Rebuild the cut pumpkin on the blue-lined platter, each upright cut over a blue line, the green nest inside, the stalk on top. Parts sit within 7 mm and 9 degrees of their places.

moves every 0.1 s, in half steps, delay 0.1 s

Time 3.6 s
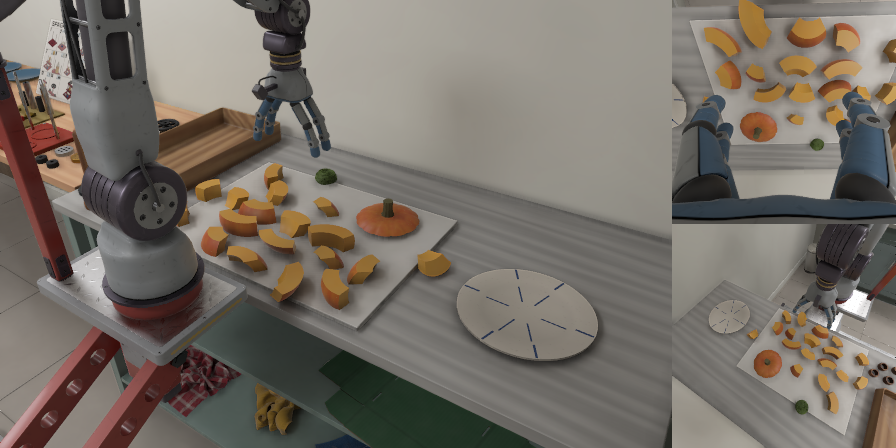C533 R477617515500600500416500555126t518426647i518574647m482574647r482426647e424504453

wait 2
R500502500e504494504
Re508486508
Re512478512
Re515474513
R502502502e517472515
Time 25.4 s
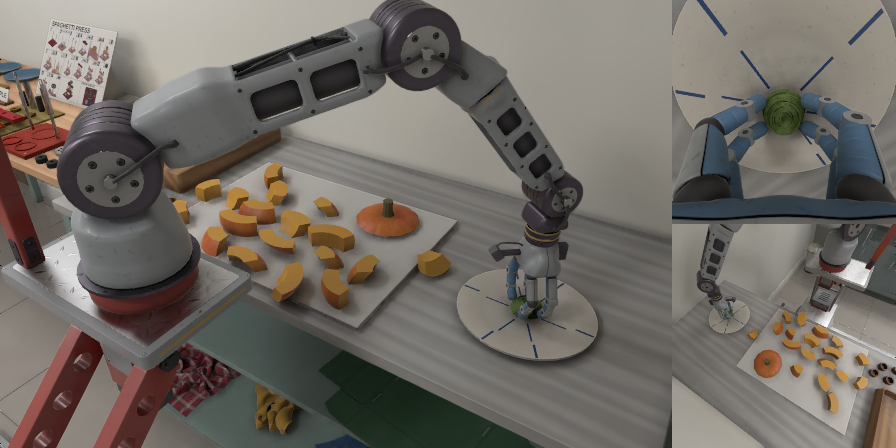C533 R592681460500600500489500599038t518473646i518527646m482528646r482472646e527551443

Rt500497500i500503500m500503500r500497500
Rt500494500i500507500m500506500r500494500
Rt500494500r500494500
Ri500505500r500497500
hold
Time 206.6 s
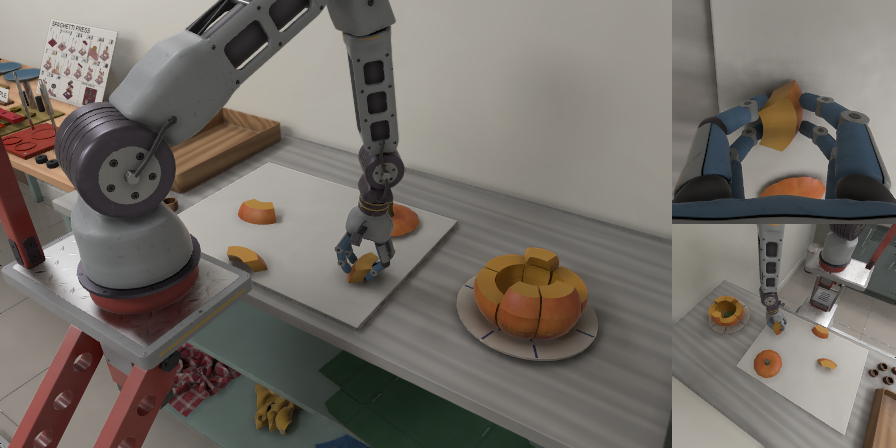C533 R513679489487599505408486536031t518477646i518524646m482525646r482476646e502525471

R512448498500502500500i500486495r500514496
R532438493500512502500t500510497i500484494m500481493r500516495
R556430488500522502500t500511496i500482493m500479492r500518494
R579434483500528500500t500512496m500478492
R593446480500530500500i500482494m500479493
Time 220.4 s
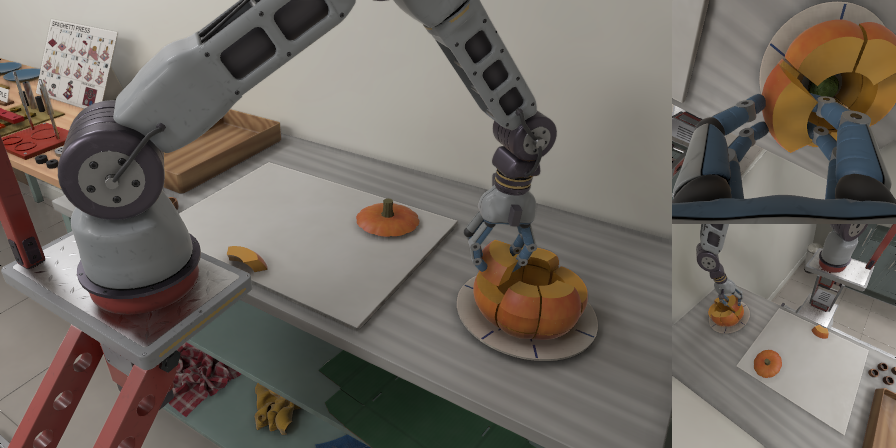C533 R574654460496600500600504502036t518473646i518525646m482525646r482473646e514522442

hold
hold
R496510502498498504500
R496520502498498506500
R500530502500500506500
R504530500
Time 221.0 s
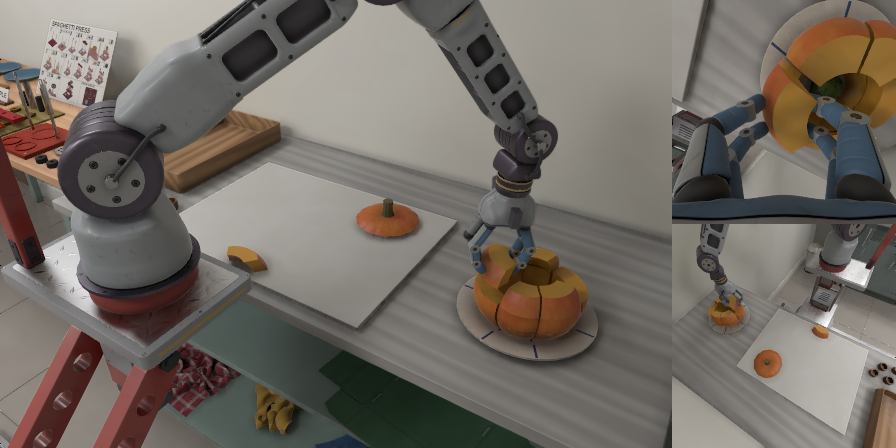C533 R573656460494600499600506503036t518473646i518525646m482525646r482473646e515524442

R508532500
R508528500
R506522500
R504516502
hold
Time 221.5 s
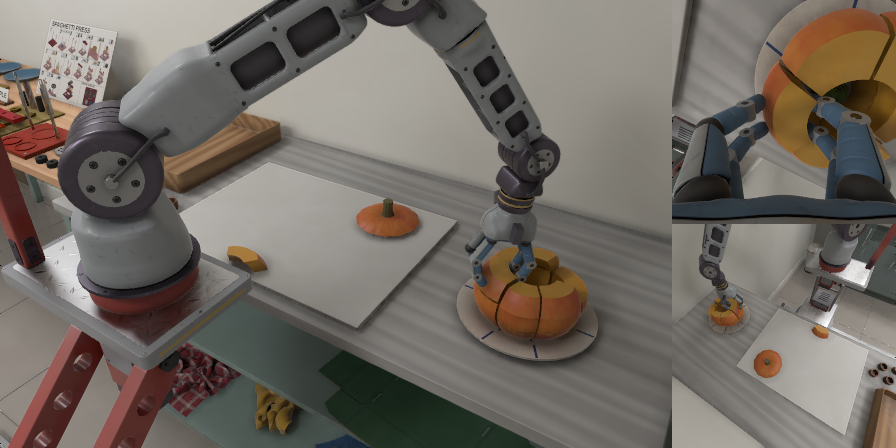C533 R574663460492600500600508503036t518473646i518525646m482525646r482473646e519530443

R502504500t500511497i500487497m500488497r500516496
Rt500504499i500496499m500496499r500505499
Rt500499500i500501500m500501500r500499500
hold
Rt500499500r500499500
Rt500499500i500501500m500501500
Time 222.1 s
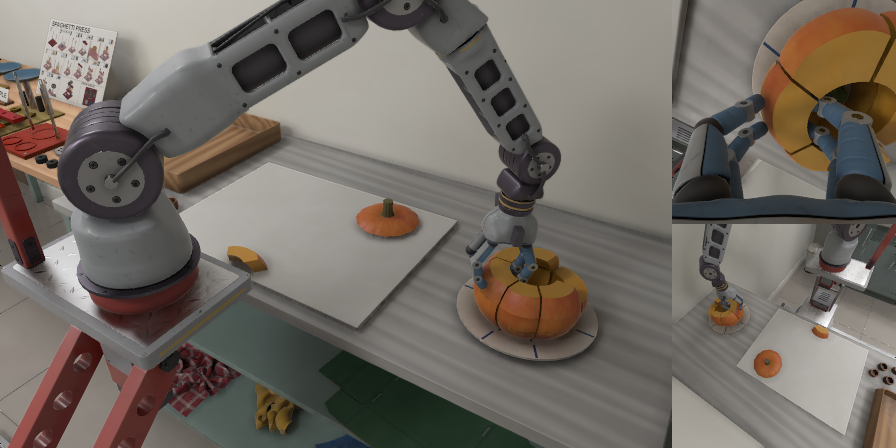C533 R575665460492600500600508503040t518472646i518527646m482527646r482471646e519531443

Rt500497500i500503500m500503500r500497500
Rt500493500i500508500m500508500r500493500
Rr500493500
Rt500496500r500496500
Rt500499500
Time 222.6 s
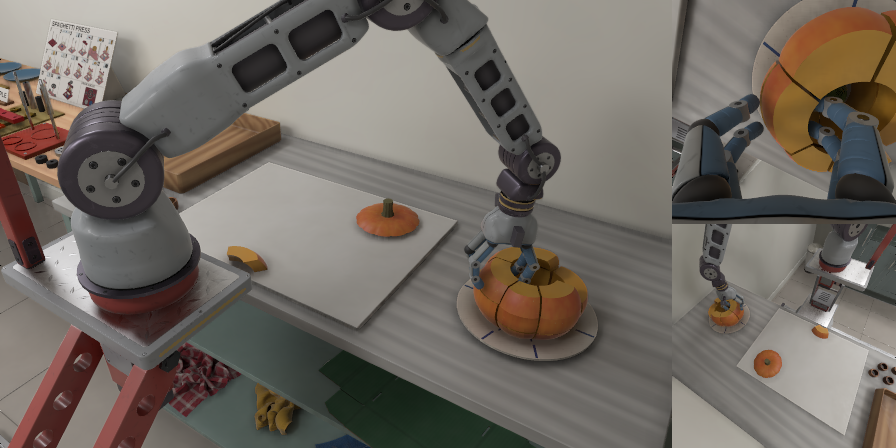C533 R575665460492600500600508503053t518465646i518534646m482534646r482465646e519531443

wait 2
R508488500
R518474501
R530460501
R530458501
R512462504
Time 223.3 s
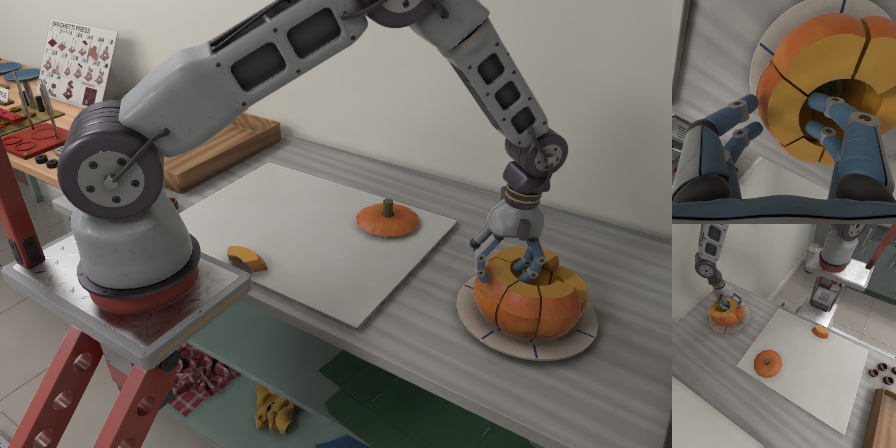C533 R578660460493600500600507503055t518465646i518535646m482535646r482465646e519530442

R484472509500496500500
R449478518500490498500
R421482525500486496500
R401486530500482496500
R393492530500480496500
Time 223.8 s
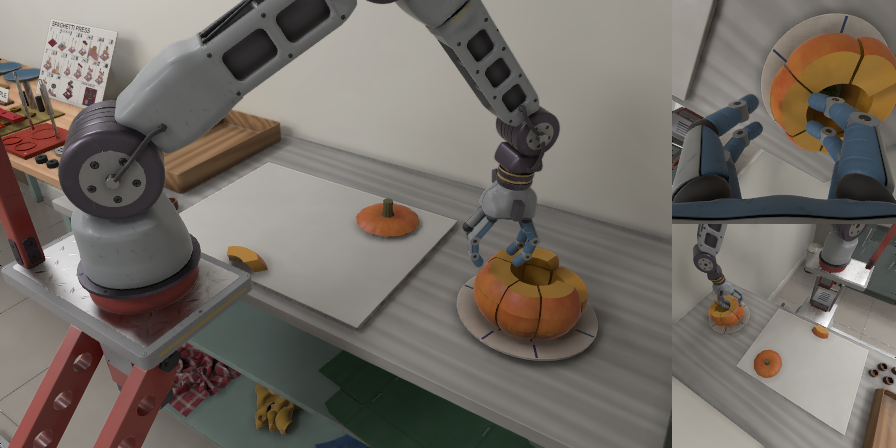C533 R571653463494600500599506509055t518465646i518535646m482535646r482465646e513521444

R391496530500478496500
R391496530502478496500
R391500530502478496500
R391502530502478496500
R391504530502478496500
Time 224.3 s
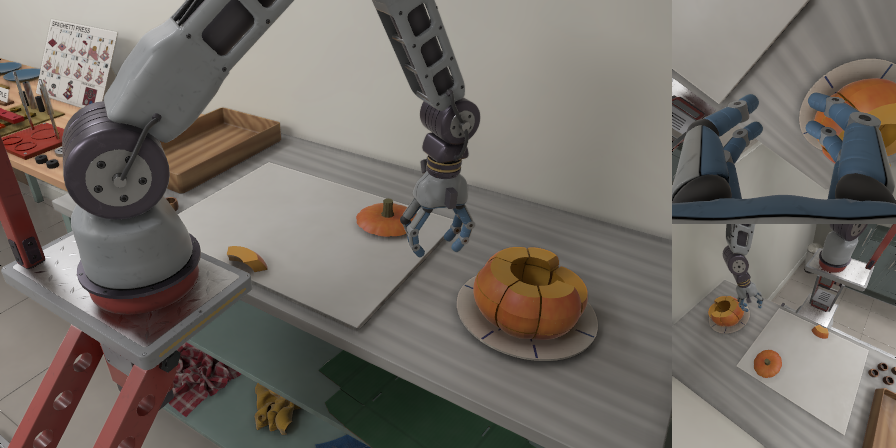C533 R544651471499600500596501527055t518465646i518535646m482535646r482465646e499508450

R391504530502478496500
R391506530502478498500
R393508530502478498500
R393510530504478498500
R393512530504478498500
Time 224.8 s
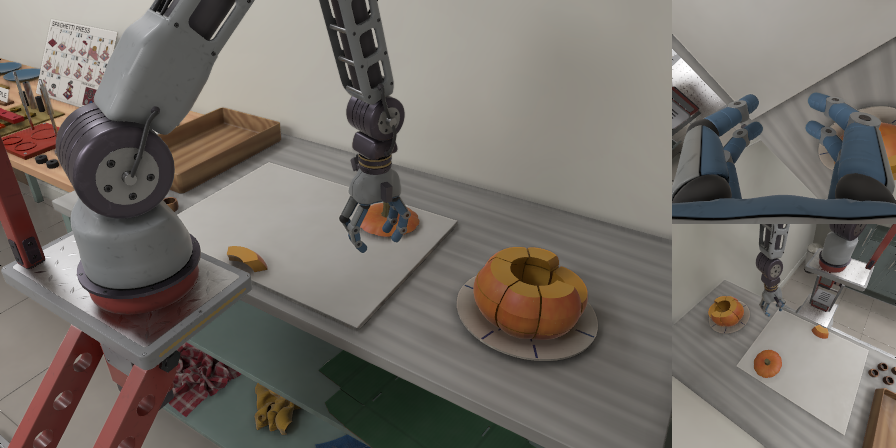C533 R516653479502600501589497546055t518465646i518535646m482535646r482465646e487501458

R393514530504478498500
R393514530504480498500
R393516528504480498500
R393518528504478498500
R393520532504478498500
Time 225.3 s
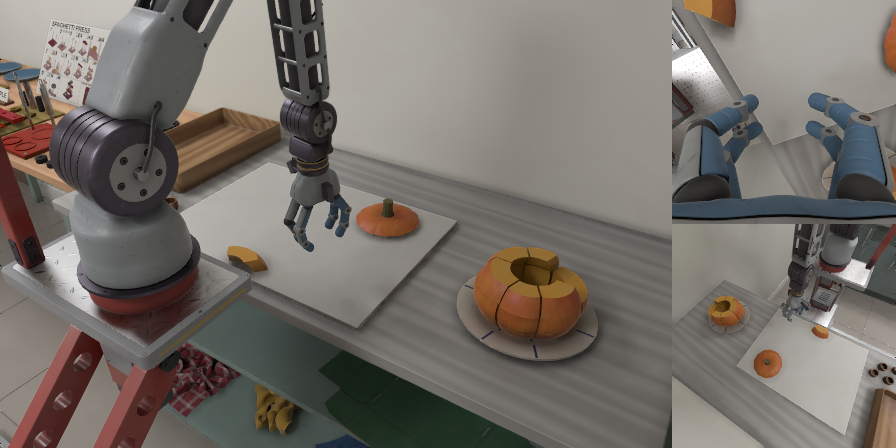C533 R491656485504600505580494560055t518465646i518535646m482535646r482465646e475500470

R393522532504478498500
R393528530504478498500
R397532528504478496500
R403536528504480496500
R413538525502482496500
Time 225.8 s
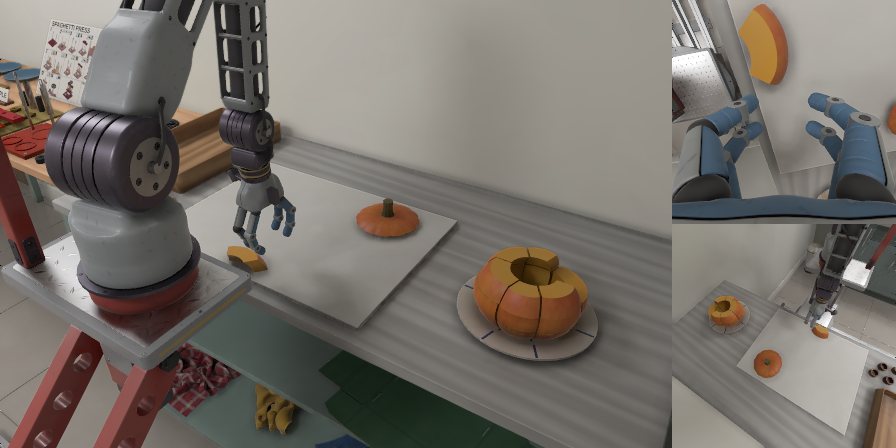C533 R461663493507599509565489575055t518465646i518535646m482535646r482465646e457506487

R435532518502486498500
R458524512502490498500
R480512505
hold
hold
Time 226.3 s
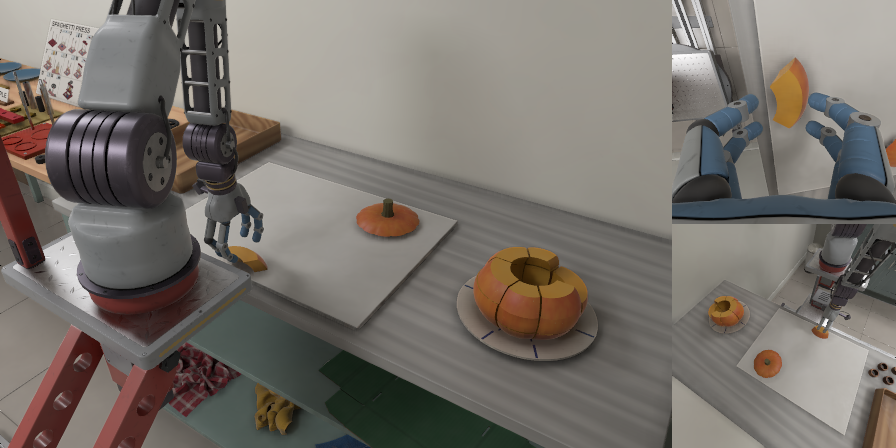C533 R446670497509599511556486582055t518465646i518535646m482535646r482465646e443513499

hold
R502512506
R506524512
R511534516
R511536516t500501500i500499500m500499500r500501500
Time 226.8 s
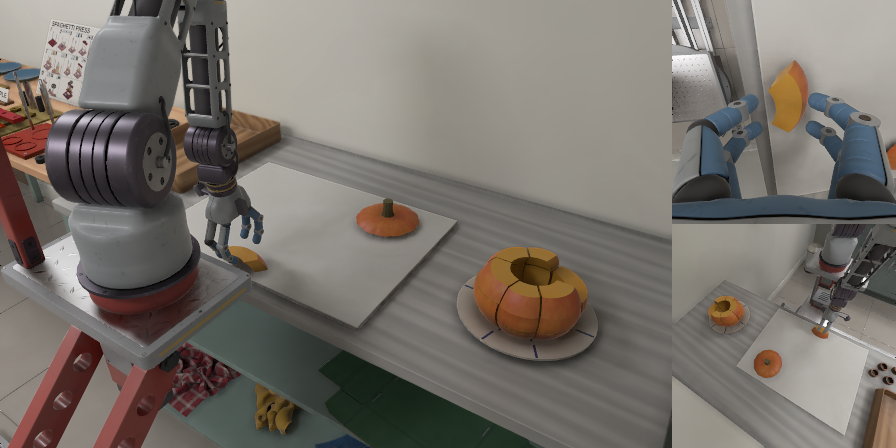C533 R447672499508599511556486582055t518465646i518535646m482535646r482465646e443516500

R511536518t500505500i500496500m500496500r500505500
R509530514
R506518508t500505500i500496500m500496500r500505500
R502506502t500505500i500496500m500496500r500505500
Rt500504500i500496500m500496500r500505500
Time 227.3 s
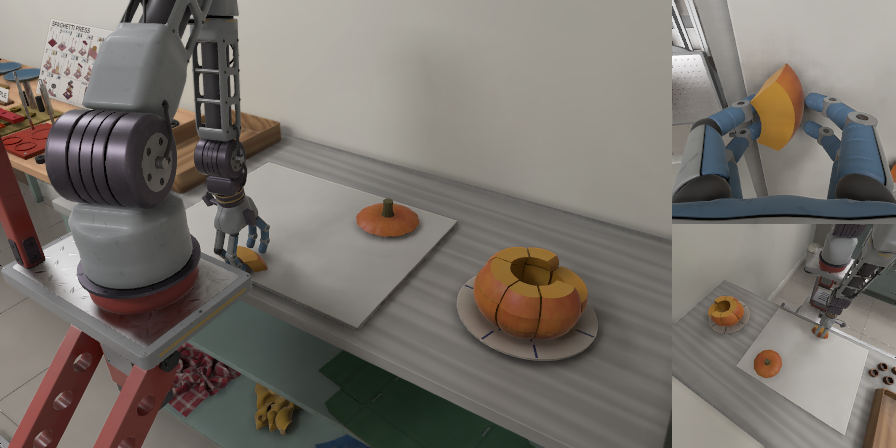C533 R449680502508599511556486582046t518469646i518531646m482531646r482469646e446524505

Rt500504500i500496500m500496500r500505500
Rt500504500i500496500m500496500r500505500
Rt500501500i500501500r500499500
Rt500502499i500496499r500504499
Rt500507498i500488497m500489497r500512497
Rt500512497i500480495m500482495r500520494
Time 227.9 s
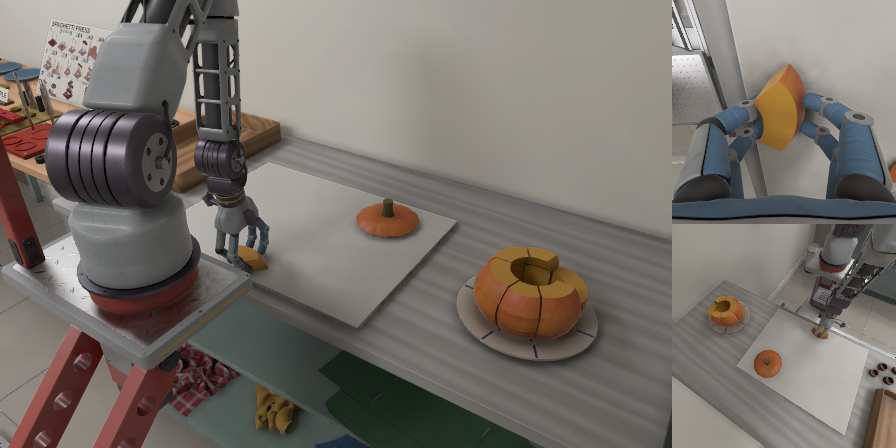C533 R449680502508599512556486582038t518474646i518528646m482527646r482473647e446523505

Rt500513496i500480494m500480494r500520493
R500498500
R500486500t500510497r500518494
R500470500i500480494
R506456498r500517495
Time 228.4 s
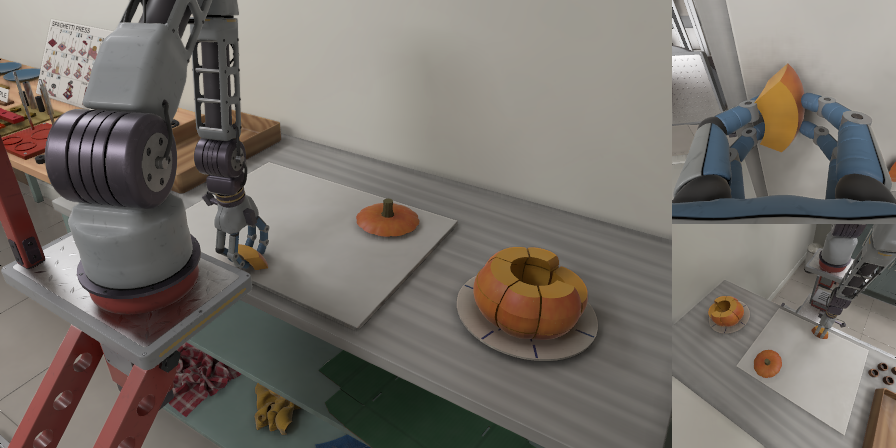C533 R449679502508599511556486582033t518478645i518526646m482526646r482477645e446522505

R516450495500502502500
R540442489500508502500
R565440484500512504500
R589444477502516502500
R601452474502518502500
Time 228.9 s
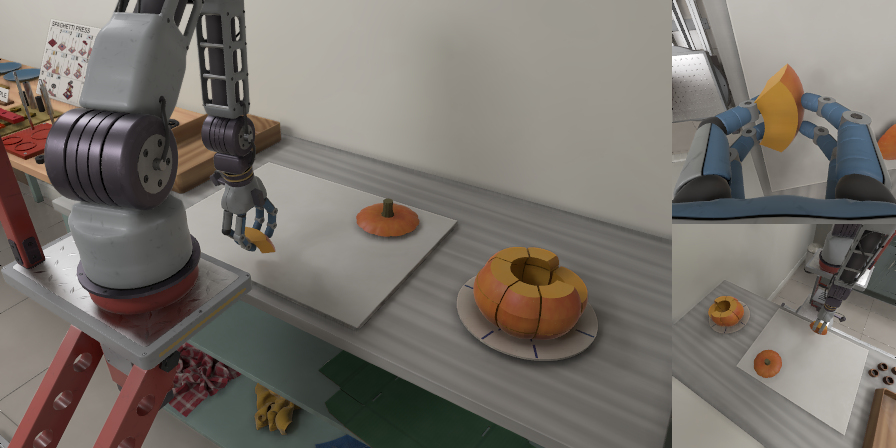C533 R457666500507599511560487579033t518477645i518526646m482526646r482477646e452509492

R605460472502518500500
R609468474500518500500
R611474474500518498500
R611478472500518498500
R611480472500518498500
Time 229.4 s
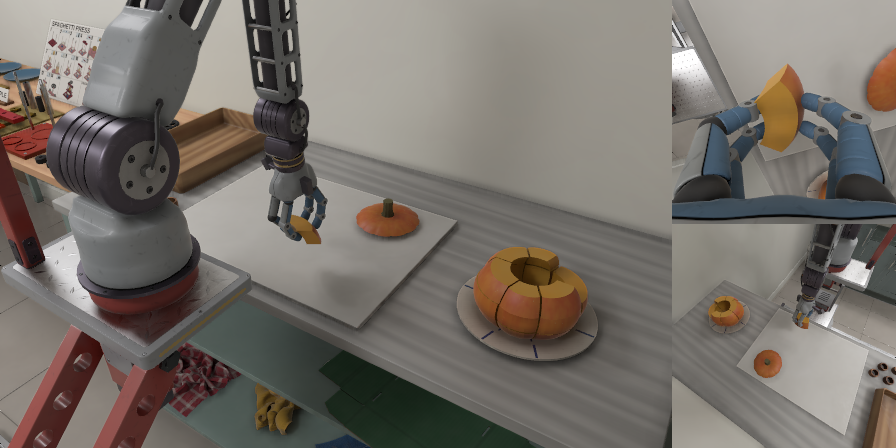C533 R484656494508599511572486568033t518478645i518526646m482526646r482477646e470500474

R613484472500520498500
R613486470500518498500
R615486470500518498500
R615488470500518498500
R613490470500520498500
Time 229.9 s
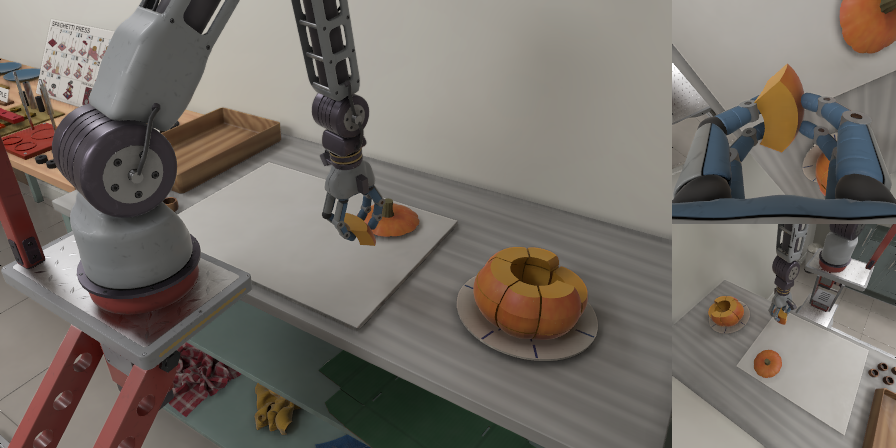C533 R512652487511599510582485556033t518478645i518526646m482526646r482477646e482500461

R613492470498518498500
R613492472498518498500
R613494472498518498500
R613494472500520498500
R613498472500518498500
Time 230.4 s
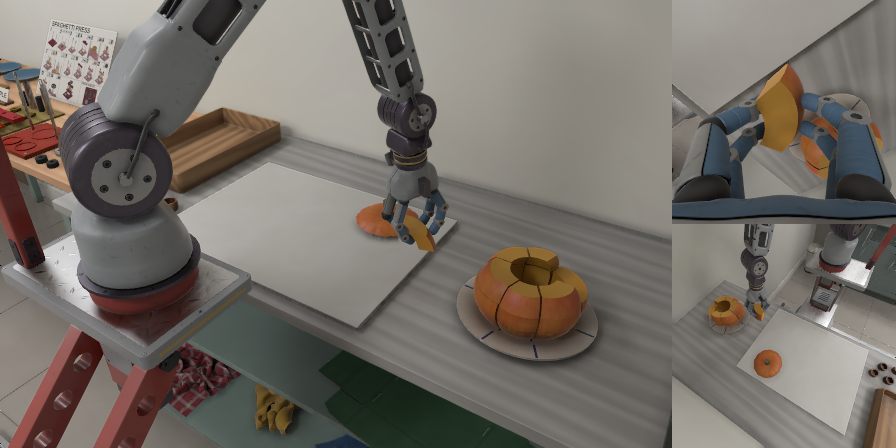C533 R542650479513599507590485542033t518478645i518526646m482526646r482477646e494504453

R613498472500518498500
R611500472500518498500
R611500472500518498500
R613502472500518498500
R613502472500518498500
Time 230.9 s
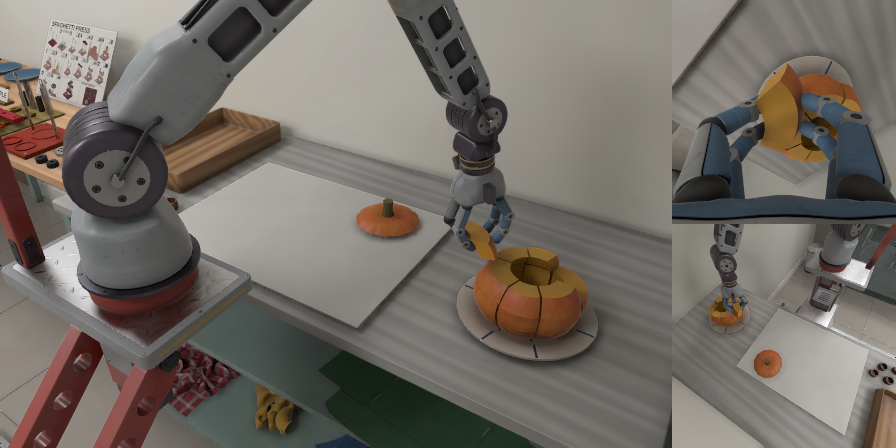C533 R571650472515599504595485527033t518478645i518526646m482525646r482477646e506514447

R613504472500520498500i500480493m500480493r500517495
R611506472500518498500
R607510474500518498500
R599512476500516498500
R575512483500512498500
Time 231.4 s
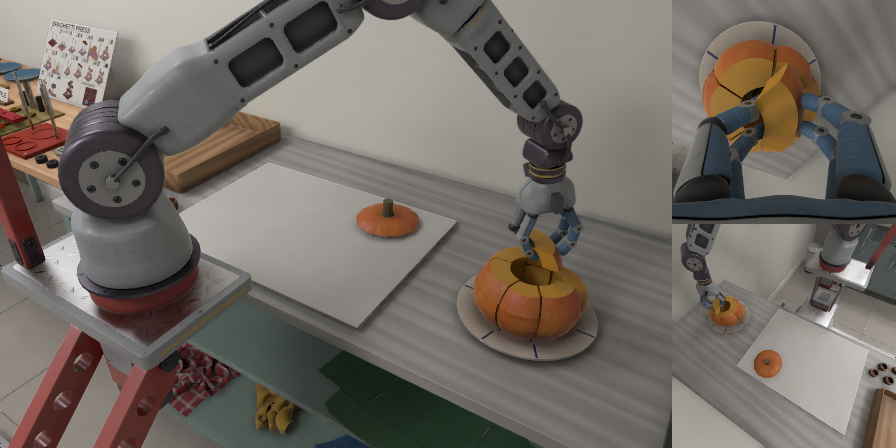C533 R599651465516599502598484511033t518477645i518526646m482525646r482477646e519530443

R550512486500506498500
R522508493
hold
R500500502
hold
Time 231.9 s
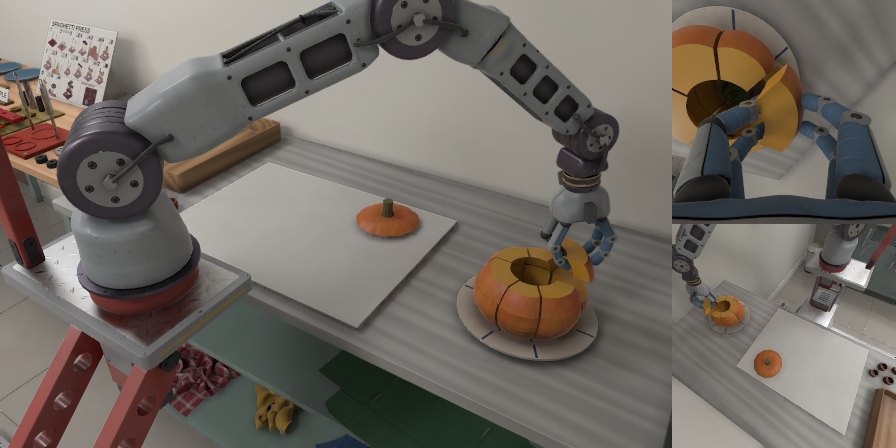C533 R611654462516599501599484505033t518477645i518526646m482525646r482477646e524540442

R500502500
R498508498500502496500
R496516496502502492500
R494524496
R494532494502500496500
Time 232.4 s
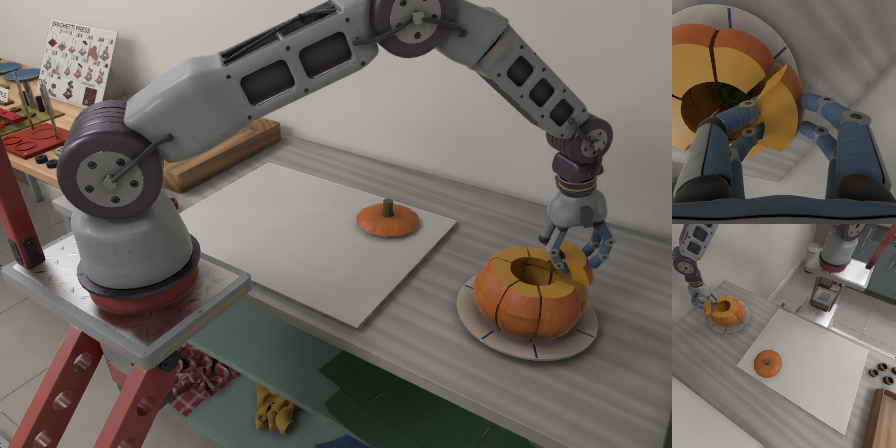C533 R610656462520598501598480504033t518477645i518526646m482525646r482477646e524539442

R494534496
R492530494
R494522496
R496516496
R498508500
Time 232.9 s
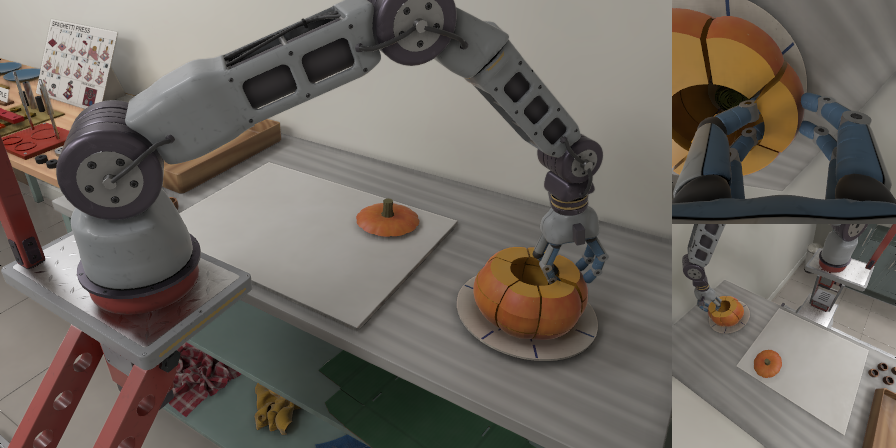C533 R609663461521598502598479504033t518477645i518526646m482525646r482477646e525542441

R500504500t500507498i500485495m500485495r500512497
Rt500502500i500495499m500495499r500504500
Rt500499500i500501500m500501500r500500501
Rr500499500
Rt500499500m500501500
Ri500501500r500499499
Rt500497500i500503500m500503500r500497500
Rt500492500i500507500m500507500r500492500
Ri500506500m500507500
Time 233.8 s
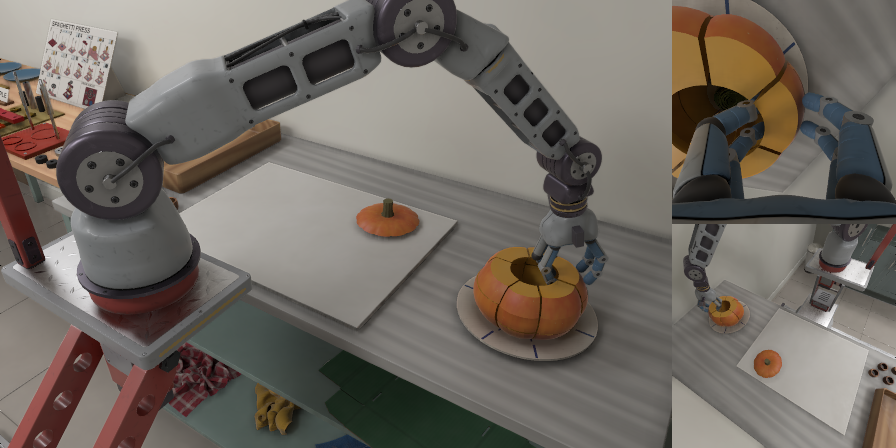C533 R609664461521598502598479504038t518475646i518529646m482528646r482474646e525542441

Ri500503500m500504500
Rm500501500
Rt500499500
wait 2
R490488500t500499500
R480474499t500499500
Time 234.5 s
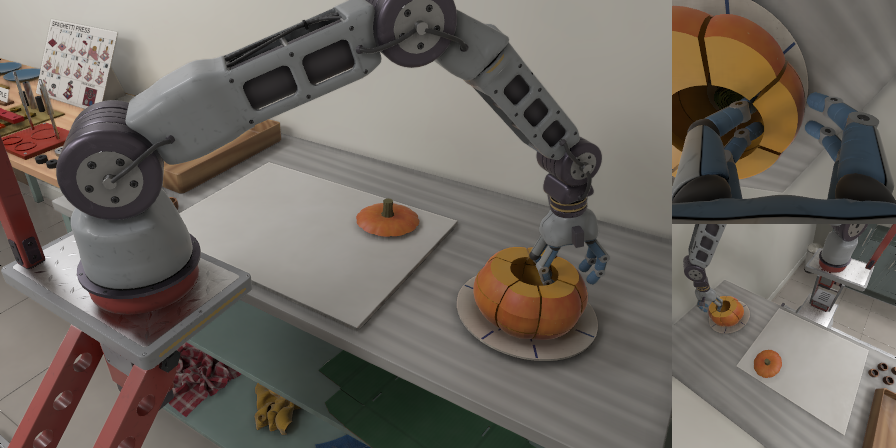C533 R609664461521598502598479504051t518467646i518534646m482534646r482467646e525542441

R468460499t500499500
R462454501t500500501
R462456509
R463464519500500502500i500498500m500499500r500501500
R452472542498500504500t500502500i500497500m500498500r500502500
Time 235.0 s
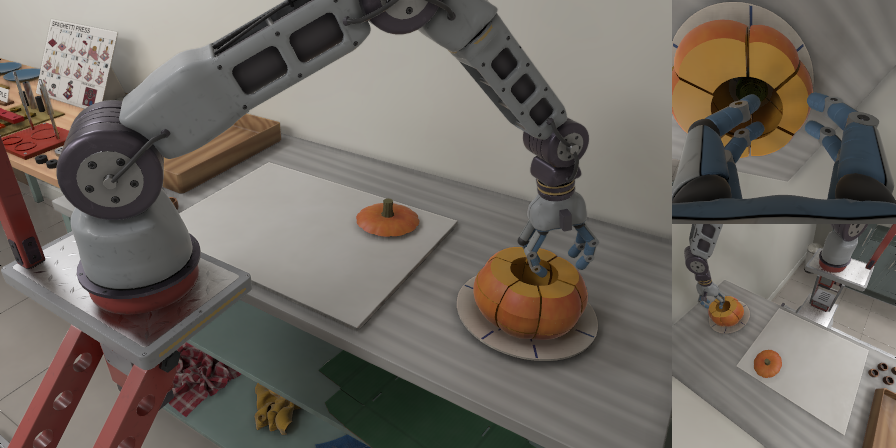C533 R601655461521598502598479504052t518466647i518534646m482534646r482467646e519531441

R438472560498500506500t500506499i500491499m500492499r500508499
R429480577498500506500t500501500i500499500m500500501r500500501
R427486581500500506500m500500501r500499500
R425492585500500508500r500497501
R425494583500500508500r500499500
